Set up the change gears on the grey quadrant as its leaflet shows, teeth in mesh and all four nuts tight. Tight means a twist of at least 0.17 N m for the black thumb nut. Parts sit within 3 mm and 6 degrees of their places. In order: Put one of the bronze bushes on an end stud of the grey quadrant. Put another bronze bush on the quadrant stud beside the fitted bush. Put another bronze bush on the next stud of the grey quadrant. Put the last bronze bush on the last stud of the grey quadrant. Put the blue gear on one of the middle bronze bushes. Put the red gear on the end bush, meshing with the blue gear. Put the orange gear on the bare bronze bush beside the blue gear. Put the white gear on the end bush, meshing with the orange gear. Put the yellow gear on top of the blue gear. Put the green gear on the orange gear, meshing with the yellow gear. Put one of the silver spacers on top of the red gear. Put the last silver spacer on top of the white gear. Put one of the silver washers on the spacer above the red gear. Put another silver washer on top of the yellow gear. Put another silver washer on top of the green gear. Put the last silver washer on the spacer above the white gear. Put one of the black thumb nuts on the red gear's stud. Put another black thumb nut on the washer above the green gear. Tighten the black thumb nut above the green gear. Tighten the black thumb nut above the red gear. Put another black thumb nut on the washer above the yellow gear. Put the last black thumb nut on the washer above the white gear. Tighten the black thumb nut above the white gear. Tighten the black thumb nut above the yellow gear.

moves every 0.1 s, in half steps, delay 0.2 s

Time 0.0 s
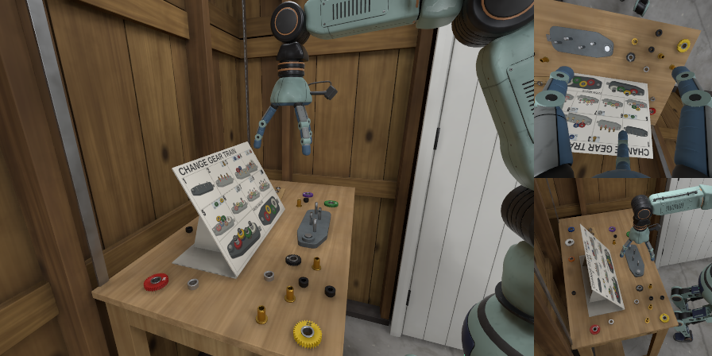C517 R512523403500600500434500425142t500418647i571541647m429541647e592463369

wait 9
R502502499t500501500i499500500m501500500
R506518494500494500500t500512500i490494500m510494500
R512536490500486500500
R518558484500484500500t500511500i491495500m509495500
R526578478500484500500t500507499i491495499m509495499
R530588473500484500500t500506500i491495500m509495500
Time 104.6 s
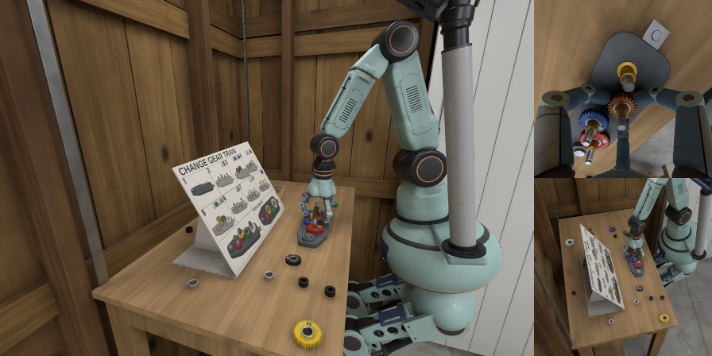C517 R541594448499600501595501468038t500472632i522512631m476514632e592460452

R488428529500520500500t500500501i502501501m500500501
R476446559499526498500
R464470583499526498500i501501501
R456490598500526500500
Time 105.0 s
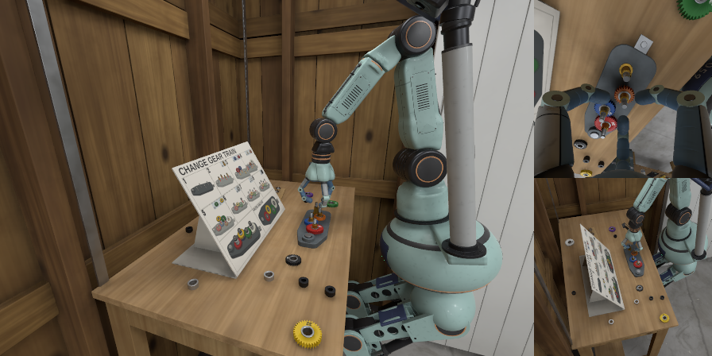C517 R540582453498600500591502459040t500472632i523513632m475514632e601458453

R456498600502526499500
R456502600502526499500
R452504598503526501500
R447506594503526501500i501500500
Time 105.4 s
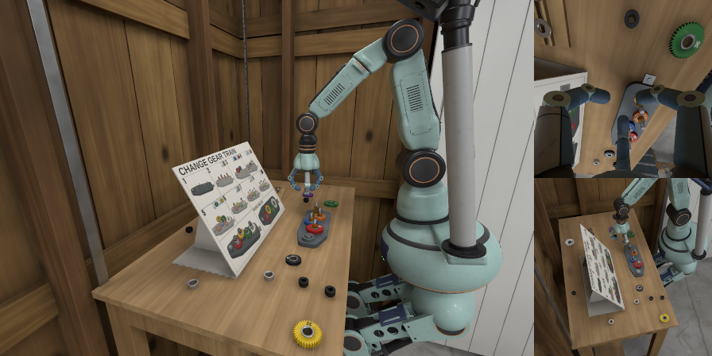C517 R530579476499600499580500439040t500472633i524514632m475514632e593460455

R440506591502526499500
R431506585500526500500
R425506580501526502500
R421506573503526501500
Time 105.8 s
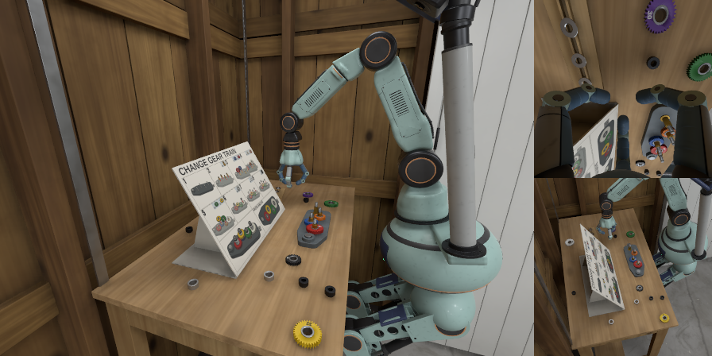C517 R517580496500600499566499425040t500472633i524514632m475514632e580466464

R413504568503526501500
R408504560501526502500
R406506554501526502500
R405506548500526500500
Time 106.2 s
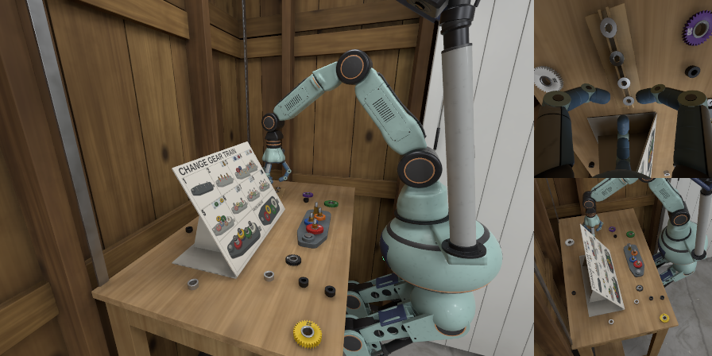C517 R499581511500600499550500413040t500472633i525514632m475514632e566477473

R404508546500526500500
R405512545501526502500
R413516542501526502500
R434524531501526502500
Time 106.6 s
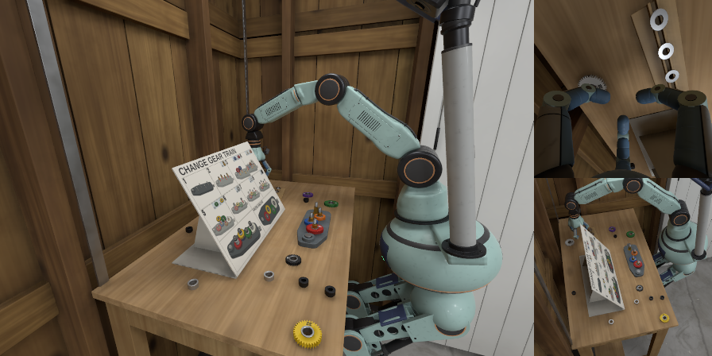C517 R479582521501600499532499405040t500472633i525514632m475514632e551494481

R462528518501524502500
R483518506501516502500
hold
R500500500
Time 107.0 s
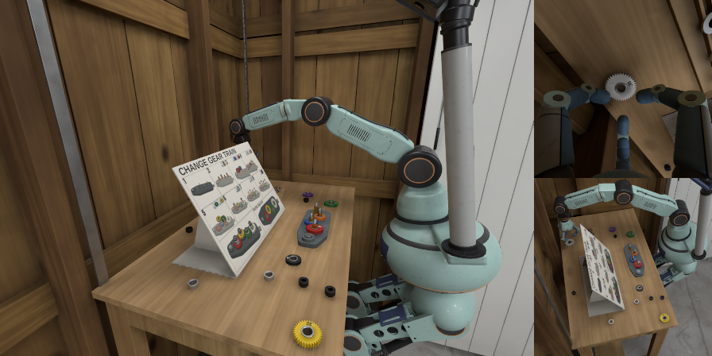C517 R469587526500600500516499401040t500472633i525514632m475514632e544508485

hold
Rt500505500i496498500m504497500
hold
Ri496498500
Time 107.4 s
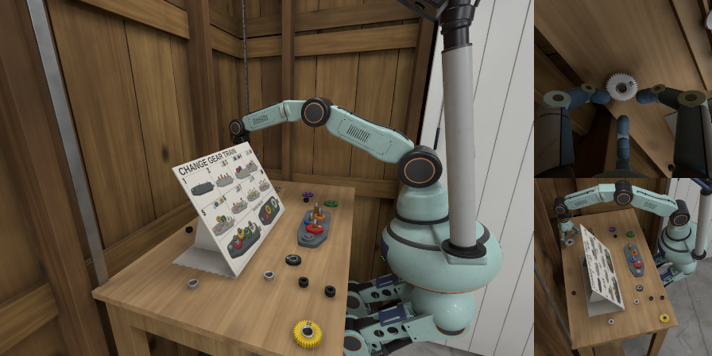C517 R469587526500600500516500401039t500473633i524514632m476514632e544508485

Rt500503500i496498500m504498500
Rt500501499i496498498m504498498
Rt500502500i498499500m502499500
Rt500502499i495497498m505497498
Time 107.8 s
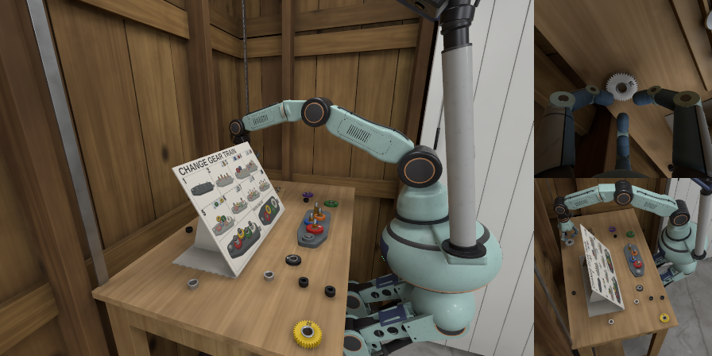C517 R469587526500600500516500401029t500478633i520511632m480511632e544508485

Rt500499500i501500501m499500501
Rt500502498i496498498m504498498
Rt500500501i502501501m498501501
Rt500500501
hold
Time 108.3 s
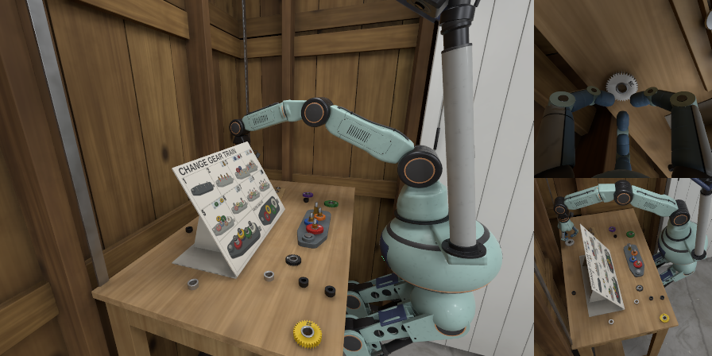C517 R469587526500600500516500401022t500480631i516509631m484509631e544508485

hold
R501518502
R501536502
R501546502
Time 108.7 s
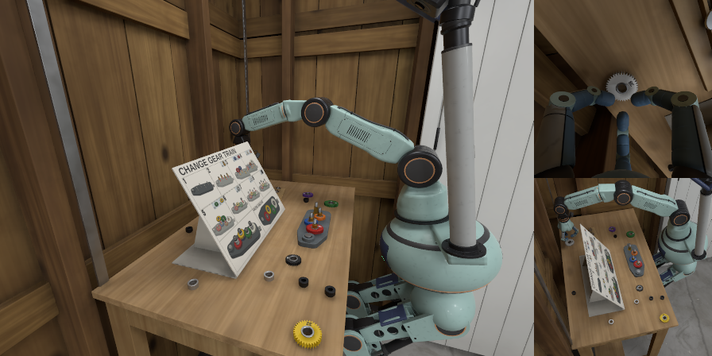C517 R469588526500600500516500401026t500479633i518510632m482510632e544508485

R501546502
R501540502
R500526500
R500512500
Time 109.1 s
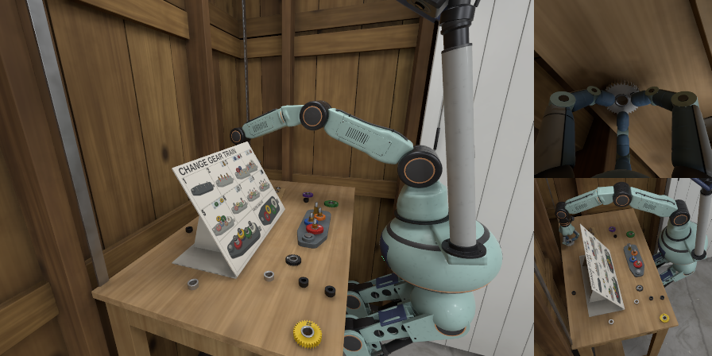C517 R469597526500600500516500401026t500479633i518510632m482510632e543511486

hold
Ri500501501m500501501
hold
Rt500504501i497498501m503498501
hold
Rt500504501i497498501m503498501
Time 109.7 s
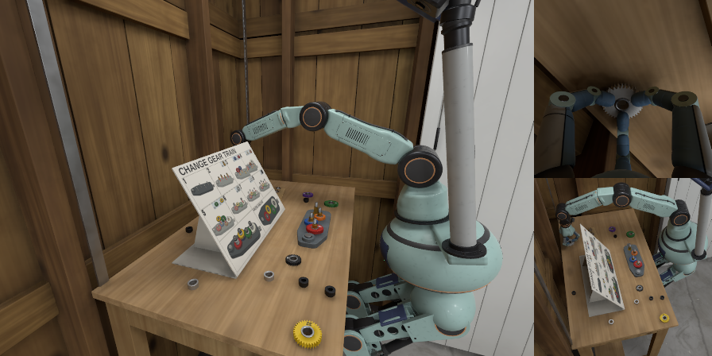C517 R469598526500600500516500401026t500479632i518510632m482510632e542512486

Rt500503501i496498501m499501501
Rt500503497i494497496m507496496
Rt500508494i488493491m514492490
Rt500510492i486492488m517489487
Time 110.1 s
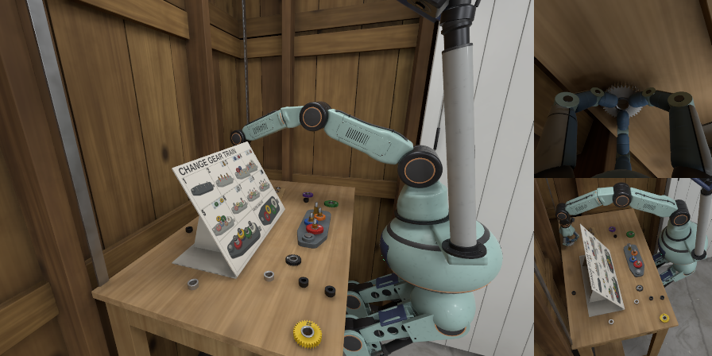C517 R469598526500600500516500401019t500483632i515508632m483510632e542512486

Ri487493490m516490489
Rt500510494m516491489
Rm515491490
Rt500509494
R502506499i488494491
R500500500
R502490499
R506474501
R513460501t500509494m514491490
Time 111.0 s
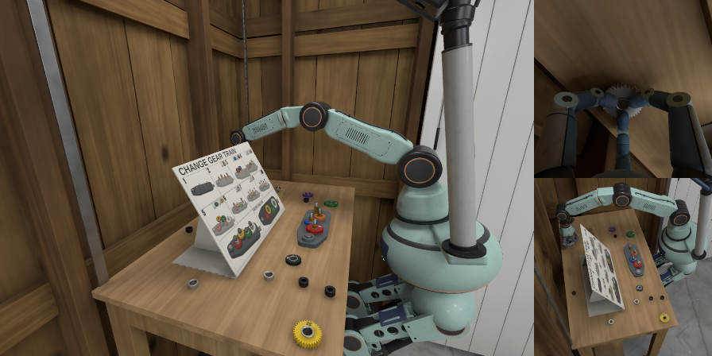C517 R469598526500600500516500401018t500483631i514507631m484509632e543511486

R533454503
R553456504i489495492m513491491
R570462505
R577470505
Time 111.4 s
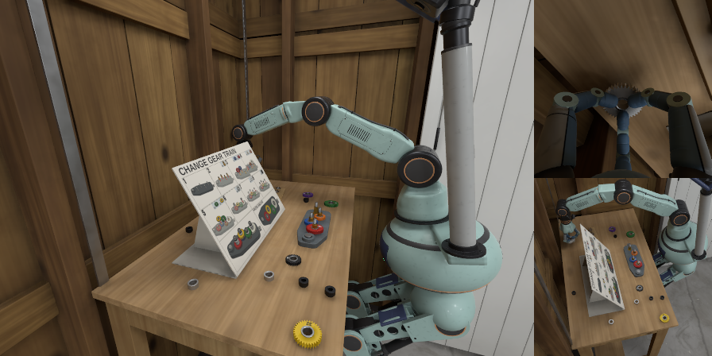C517 R474590527500600500516500401018t500483632i514507631m484509632e548501484

R581474507t500508495
R581478507
R581480507
R583482506i490495493
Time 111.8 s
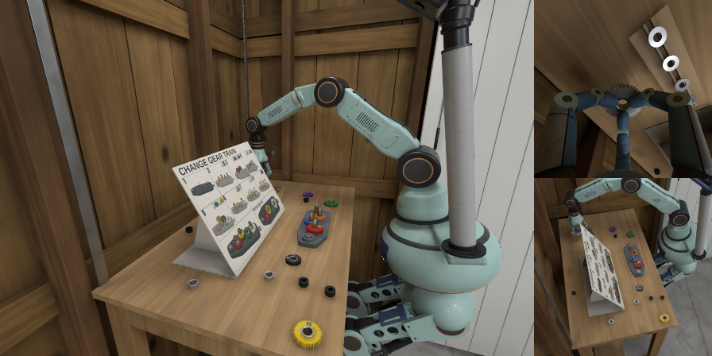C517 R491584528499600500516500401018t500483632i514507631m484509632e559486482

R583482506m512491491
R582482509
R582482509i490496493
R581484507
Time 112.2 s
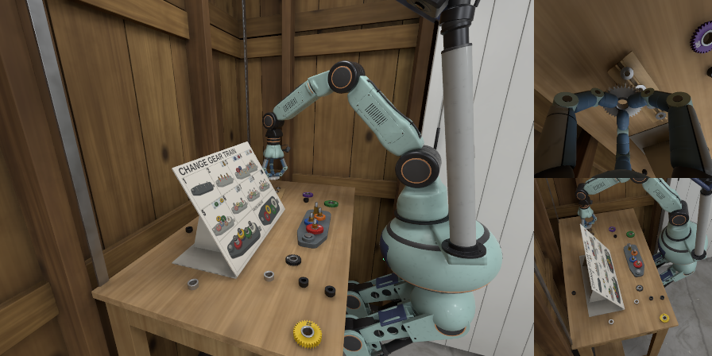C517 R509580529499600500516500401018t500483632i514507631m484509632e570476479

R577484505
R567486504
R553488504
R537492505
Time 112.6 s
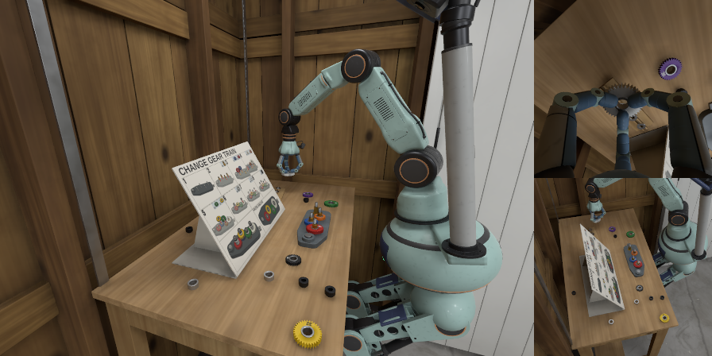C517 R526576530499600500516500401018t500483632i514508631m484509632e579470475

R518496502
R507500500
hold
Rt500507495i491496494
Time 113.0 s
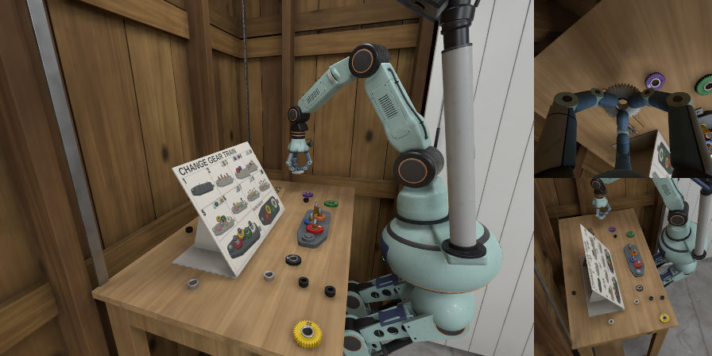C517 R533575531500600500516500401018t500483632i514508631m484509632e582468474

hold
B499503500
B497507500
B495511500
B493515500
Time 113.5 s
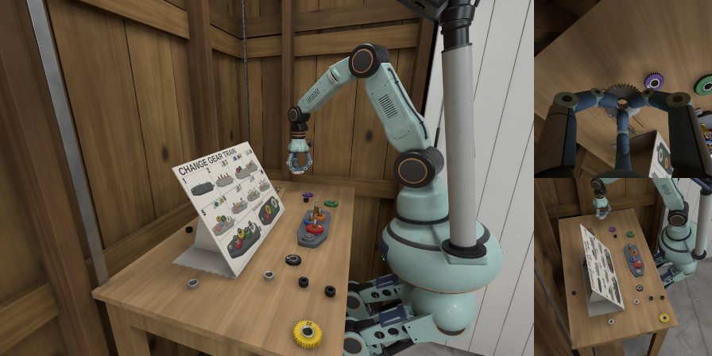C517 R533575530500600500516500401018t500483632i514508631m484509632e582468473

B492519500
B490523500
B489527500
Rm512490490 B487530500
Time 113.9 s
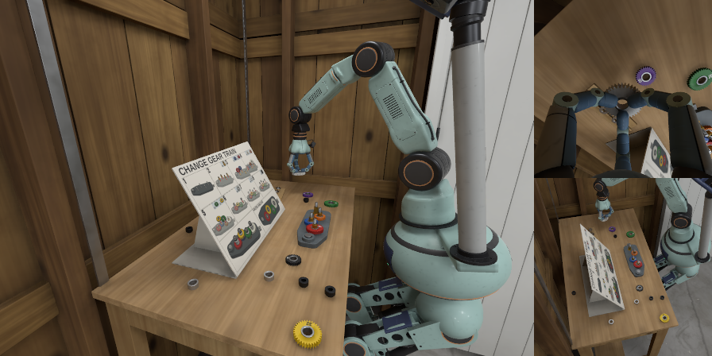C517 R533575523500600500516500401018t500483632i514508631m484509632e582468467

B486533500
B485534500
B485536501
B484537501
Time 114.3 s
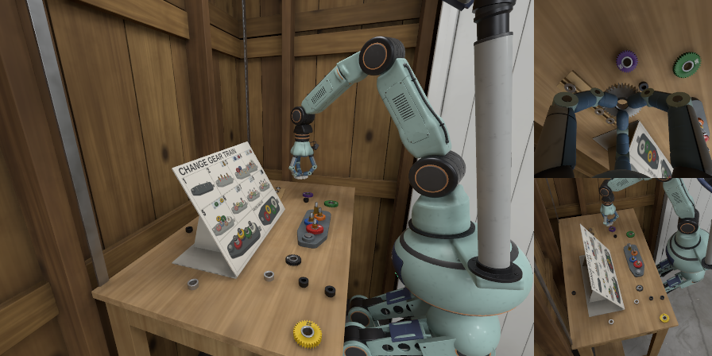C517 R534575506500600500516500401018t500483632i513507631m483509632e583468449

B484538500
B484538500
B484537500
B484536500
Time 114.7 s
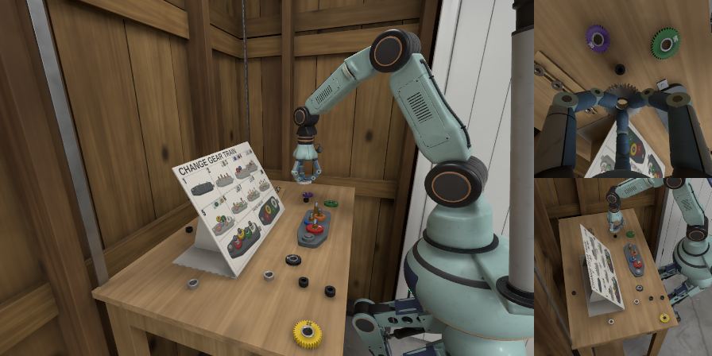C517 R535575490500600500516500401018t500483632i513507631m483509632e584468436

Rt500508495i492496495 B485535500
B486533500
B487530500
B488528500
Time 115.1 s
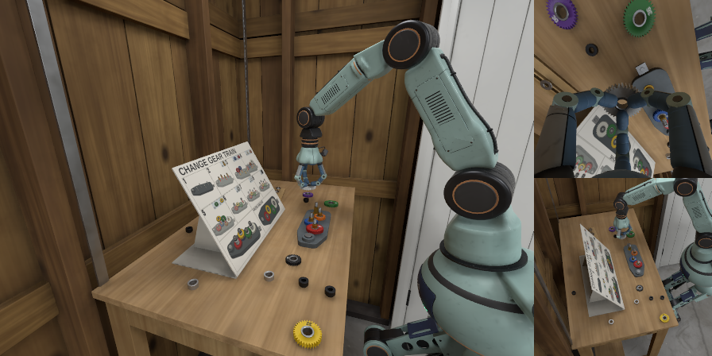C517 R536575471500600500516500401018t500483632i513507631m483509632e585468415

B490524500
B491520500
B493516500
Ri493496496 B495512501
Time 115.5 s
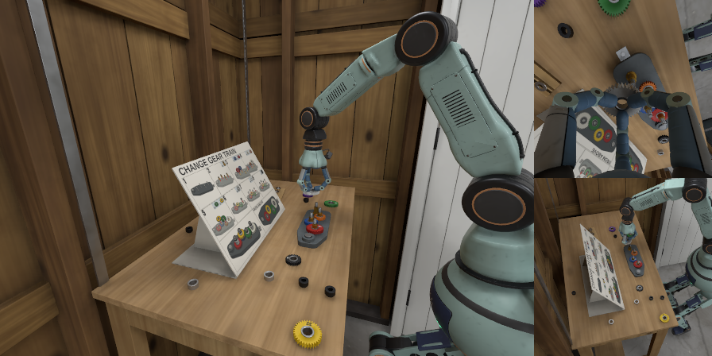C517 R537575460500600500516500401018t500483632i513507631m483509632e586468403

B497508501
hold
hold
hold
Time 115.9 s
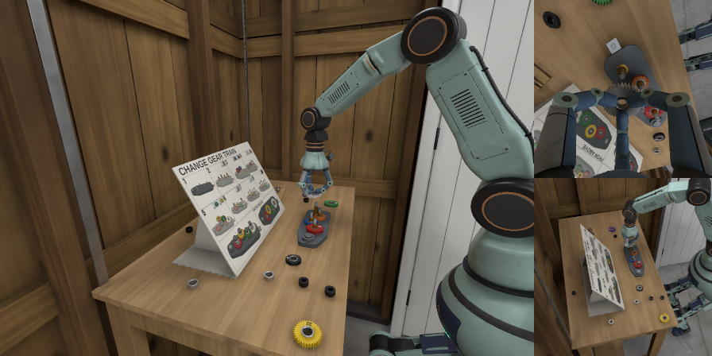C517 R537575455500600500516500401018t500483632i514507632m483508632e586468399

R497500499
R496498498
hold
Ri494497496
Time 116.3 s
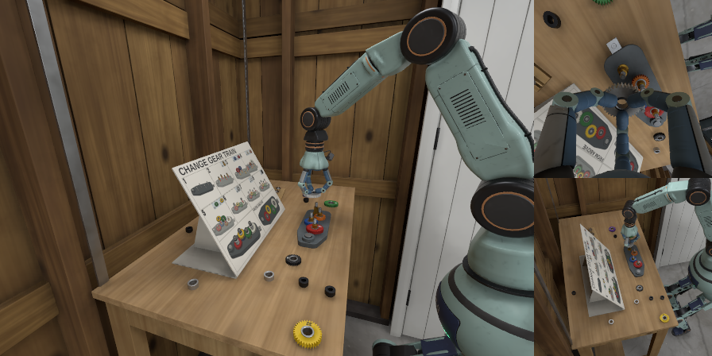C517 R536575456500600500516500401018t500483632i514507632m483508632e586468399

hold
hold
hold
R513506508500496500500
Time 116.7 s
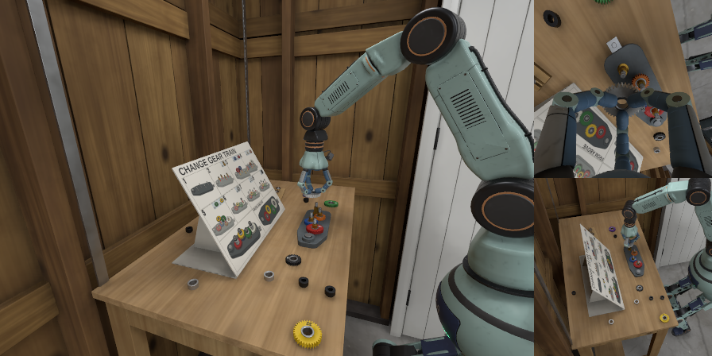C517 R536575456500600500516500401018t500483632i514507632m483508632e586468399

R525518517500492500500
R526538519500492500500
R519552514499492498500
R509546506
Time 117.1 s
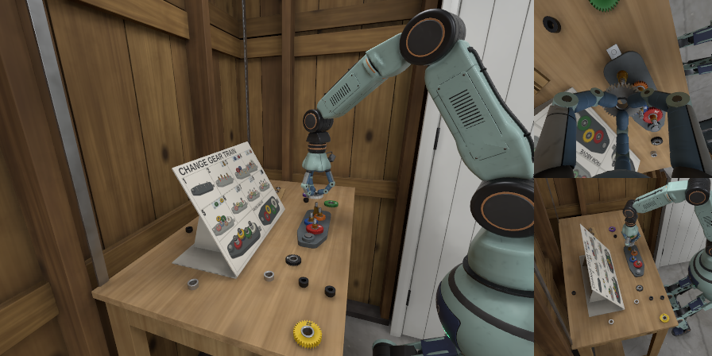C517 R540579458500600499521500402018t500483632i514507632m483508632e586469401

R501534502
R500520500
R500516500
R500514500i495497497
